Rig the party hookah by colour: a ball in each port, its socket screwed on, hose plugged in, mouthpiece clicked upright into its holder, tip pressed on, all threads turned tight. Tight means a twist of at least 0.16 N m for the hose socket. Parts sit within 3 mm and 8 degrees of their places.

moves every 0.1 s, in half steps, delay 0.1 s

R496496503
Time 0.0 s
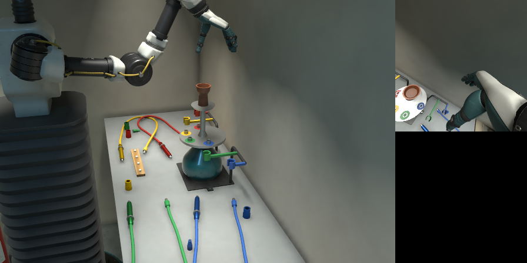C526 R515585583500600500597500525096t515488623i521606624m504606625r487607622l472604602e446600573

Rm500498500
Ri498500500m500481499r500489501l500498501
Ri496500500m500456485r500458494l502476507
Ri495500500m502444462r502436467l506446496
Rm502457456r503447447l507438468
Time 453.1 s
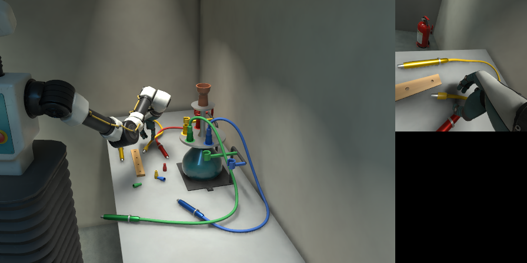C526 R443715671510599493422512562034t515522624i524571625m507571625r490541566l478539560e428670590

R496496498
R497498496499498502500
R497504489502484505500
R493510483503468508500
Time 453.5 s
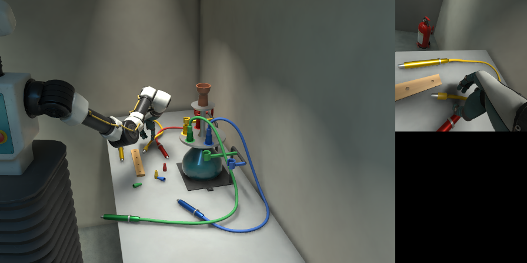C526 R443715671509599493421511560034t515522624i524571625m507571625r490541566l478539560e428670590

R490512479504458509500
R489514478506456510500
R490520479506460510500
R491526482504466509500
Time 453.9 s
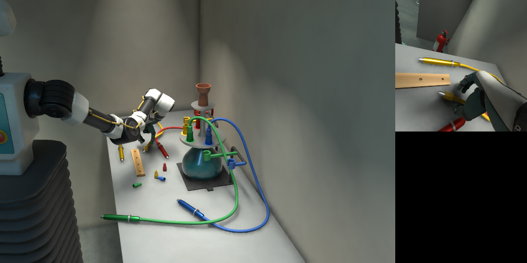C526 R441719667503600498406504535034t515522624i524571625m507571625r490541566l478539560e429668591

R492530489502478505500
R496532495
R497518496
hold
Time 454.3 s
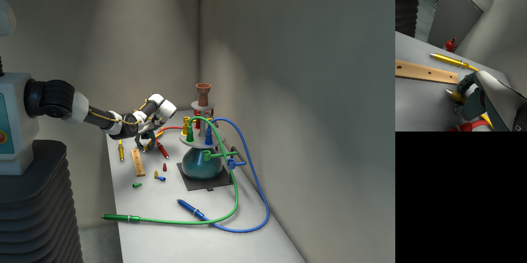C526 R440726666500600500402500522034t515522624i524571625m507571625r490541566l478539560e427665596

hold
R499496497
hold
hold
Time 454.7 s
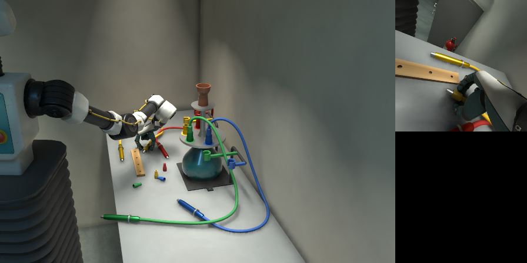C526 R440726666500600500403500522034t515522624i524571625m507571625r490541566l478539560e427665596

Rt500504500i500498500m500498500
Rt501513498i499494499m500494499r500500498l501501498
Rt502523494i499489498m499489497r500500497l501500497
Rt502526491i499486496m499487495
Rt502520493i499488497m499489496r500500497l501500497
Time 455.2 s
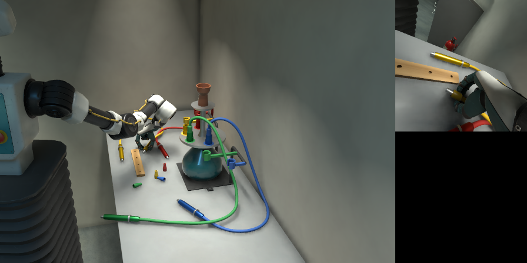C526 R440726666500600500403500522018t516533622i523566624m506566624r490541564l479539558e427665596

Rm500491497r500500497
R497492496i498488497l501500498
R497478496t503519493i498487497m500491498r500500497l500500498
R501462498501500498500i498487496m500491497l500500498
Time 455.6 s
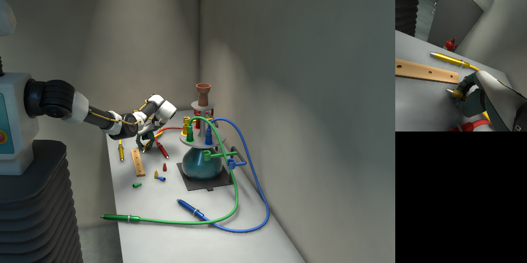C526 R440726666500600500403500522012t515536622i523564624m506561623r490540561l479539555e427665596

R510446498498500490500t503521492i499486496m500490497r500501497l500500498
R522440496496504478500i498485496m499489496l500501498
R539444495496508464500t503522491r500501498
R552454495494510454500t503523491r500501498
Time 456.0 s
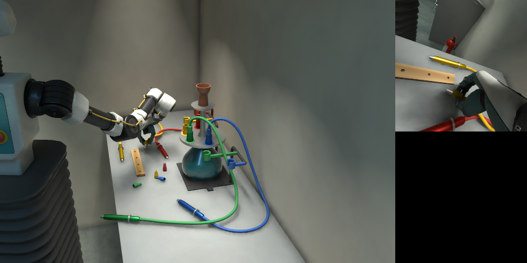C526 R443717666508600499403508523011t515535623i524563625m506560624r490541558l479540553e428666593

R555454494494514450500
R553448494497516449500t503524490i499485494m500489495r500501499l500501499
R552438491500518448500
R548432489502520452500
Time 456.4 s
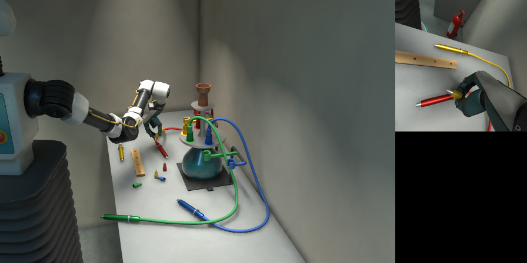C526 R456707665541591493414541532011t515535623i523563626m505560624r490542556l478541552e427667593

R543426486504524453500
R540420483507526452500
R533414479510526454500
R529410474512528455500
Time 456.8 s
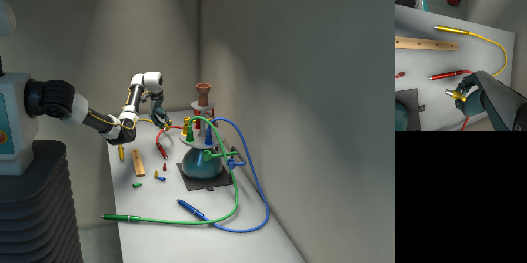C526 R467692662568572486439565546011t514535623i525562625m506560624r490542556l478541551e425669593

R523408469513530457500
R517408464515532458500
R510408458517532459500
R504410453517534462500
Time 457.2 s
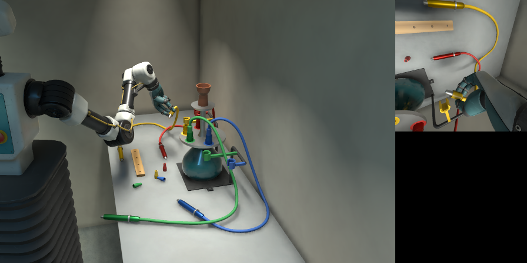C526 R473672656583551476473573562011t514535623i525561625m506560624r490542556l478541551e423671593

R498410447521534464500
R493414444523534465500
R493428440523534465500
R497446436525534465500
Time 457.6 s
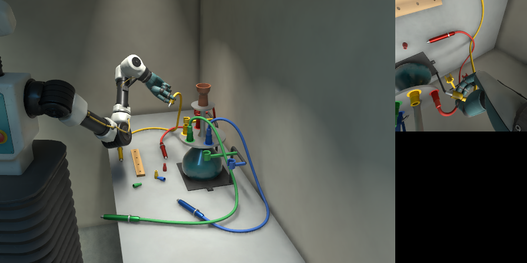C526 R473654644586533462508565576011t514535623i525561625m506560624r490542556l478541551e420673592

R511474431526532464500
R529500431526528464500
R543524434527520460500
R553540437528514458500
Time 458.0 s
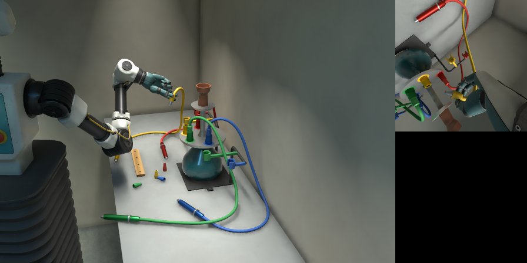C526 R476648630583520447540544580011t514535623i525561625m506560624r490542556l478541551e424678583

R550544443529502457500
R541538451528492458500
R525538468524484467500
R514538482517482480500
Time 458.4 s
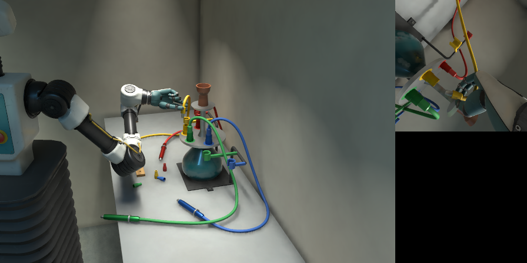C526 R487656619585506448551512585011t514535623i525561625m506560624r490542556l478541551e439680554

R505524491510488489500
hold
R497498501502500501500
hold
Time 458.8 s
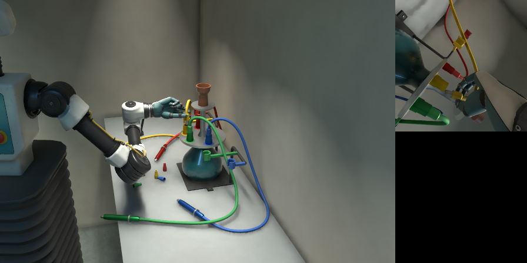C526 R489661616590501456544500590011t514535623i525561625m506560624r490542556l478541551e444676541

hold
hold
hold
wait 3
R492502503504500497500
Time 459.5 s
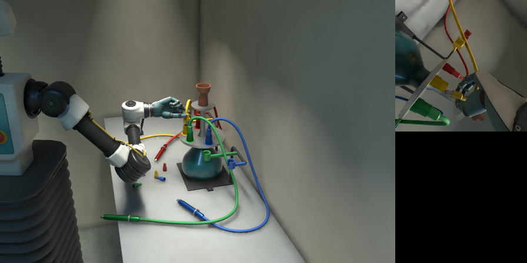C526 R489661616590502456544500590011t514535623i525561625m506560624r490542556l478541551e444676541

R487508503507500495500
R491514500506500497500
R496514500
R498512499
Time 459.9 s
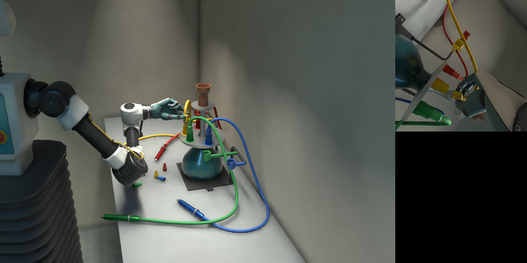C526 R488663617590501456544496590011t513535623i525561625m506560624r490542556l478541551e441679541

R499510497
hold
hold
R499500497
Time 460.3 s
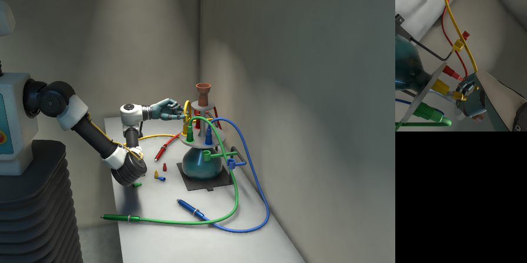C526 R487663617590501456544495590011t512535623i525561625m505560624r490542556l478541551e441679541

R499492497
R499490497
hold
hold
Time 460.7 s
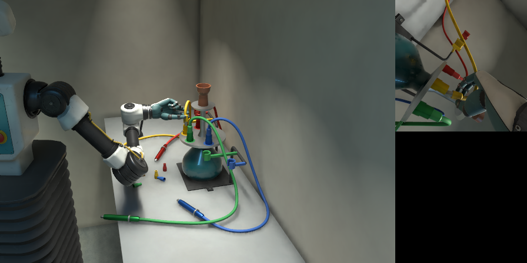C526 R488663617590502456544496590011t513535623i525561625m506560624r490542556l478541551e441678541

hold
hold
hold
R498494499519500494500
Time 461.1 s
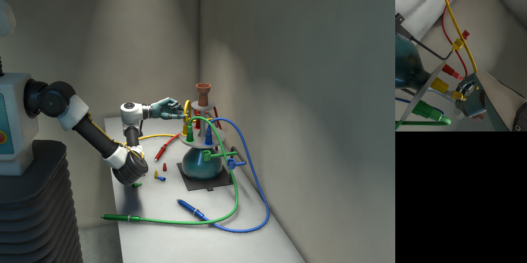C526 R488662617590502456544496590011t513535623i525561625m506560624r490542556l478541551e441678541

R501494498534500491500
R501502498526500493500
R498510499511500497500
R496508498503500499500
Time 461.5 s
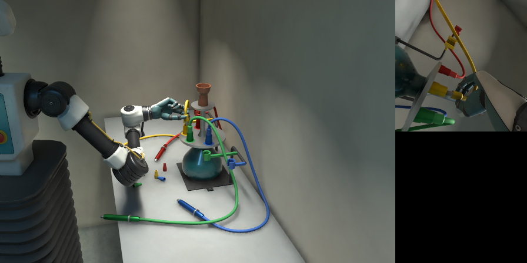C526 R488663617590505457544480588011t513535623i525561625m506560624r490542556l478541551e442678540

R498504499
hold
hold
R500494500
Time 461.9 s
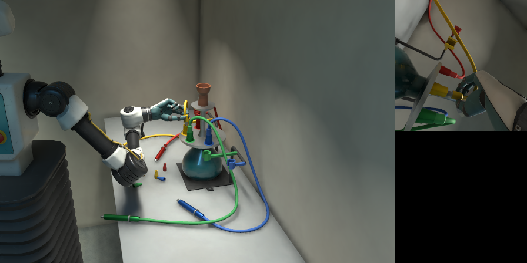C526 R488663617590505457543478588011t513535623i525561625m506560624r490542556l478541551e441678540

R498486499
R498486499
hold
hold
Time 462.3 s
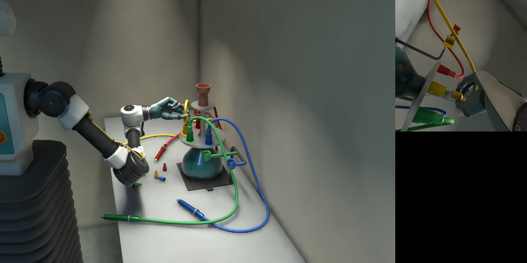C526 R488662617590505457543479588011t513535623i525561625m506560624r490542556l478541551e442678540

hold
R493498501497500501500
R489502499495500502500
R491506500496500503500
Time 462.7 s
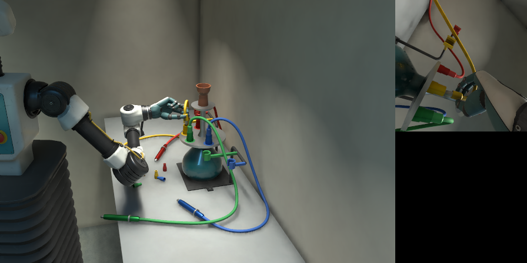C526 R487662617590505457544481588011t513535623i525561625m506560624r490542556l478541551e442678540

R496508500
R498506499
R498504499
hold
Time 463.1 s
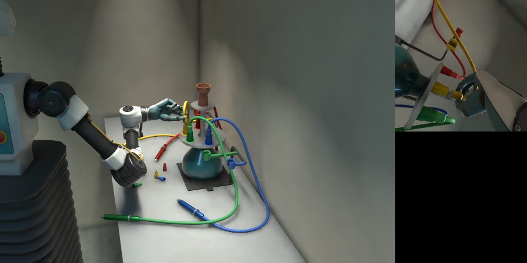C526 R487664616590505457544482588011t513535623i525561625m506560624r490542556l478541551e440679540

hold
R501508498
R501520498t507536482i496480493m499483492r499501500
R500522496t508541477i495477491m499480490
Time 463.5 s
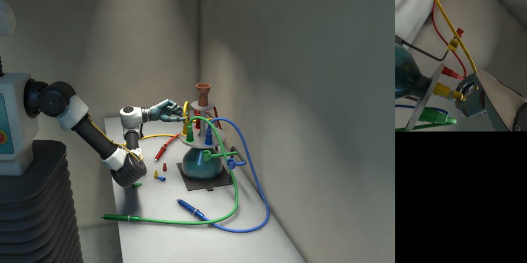C526 R487665616590505456544482588011t513535623i525561625m506560624r490542556l478541551e440679540

R497518496t508541476i495477490m500480490
R497520494t508541476i496475489m501479489
R497528494m499479489
R497534494
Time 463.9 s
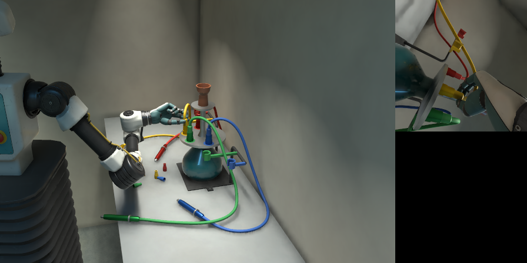C526 R487668616590504457543481588010t511537623i519563626m503560624r490543556l478541551e439680539

R497538494
R497536496
R498534499
R499532502i502470488m501473486
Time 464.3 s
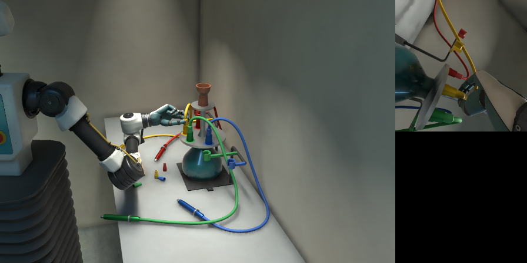C526 R487669615590504457543479588010t508540622i517565626m504564626r490543556l478541551e439680538

R496528503
R497516505
R497502505t512538477m500472486
R497488505
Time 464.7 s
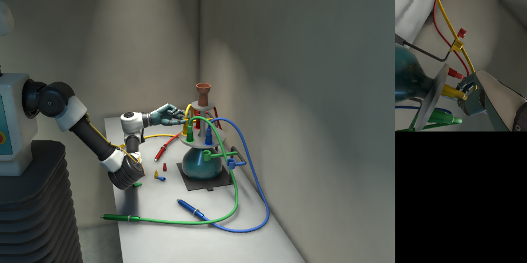C526 R488668616590504457543479588009t510539622i527562626m505563626r490543556l478541551e439680538

R495478504
R494480503t510542475i492473488
hold
hold
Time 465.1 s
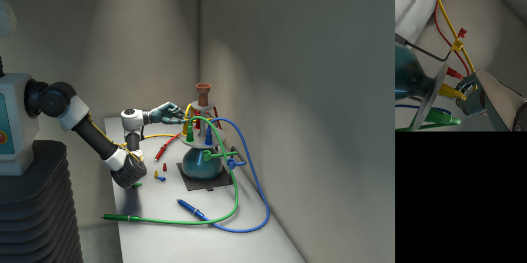C526 R488667616589506456545482588009t513537623i526561626m508560626r490543556l478541551e440680539

R494482503
hold
Rm497475486
R494484503t507533483i496480491m498482490r500499501l500500501
Rt503508497i498496497m499498497r500498504l501498503
R494486503t502488501i500508499m500510499r500499506l501497506
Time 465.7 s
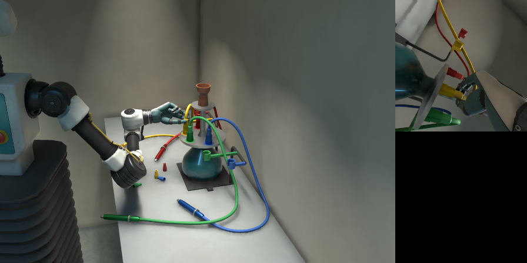C526 R488667616589506456545483588010t514537623i526562626m509561626r490542557l478541552e439680539

R493490505t501484501i499510499m498512499r500499505l501498507
R481492510t500482501i499510500m498512500
R470500514t500490501i499506500m498506501r500500502
R459506524506500505500t500498500i499502500m499501500r500500502
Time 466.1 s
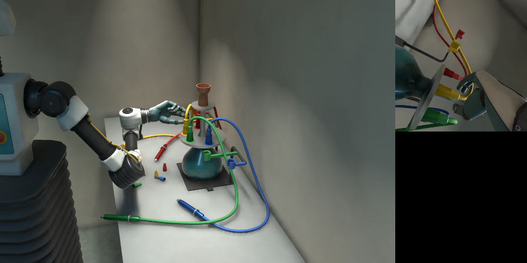C526 R485666617590506456544482588037t515521624i524572625m507573625r490541563l479539559e438681540

R452514532513502509500i500499500l500500501
R465528534527504518500i500499500r500500502
R488542528536506526500m500499500
R501548523541510530500
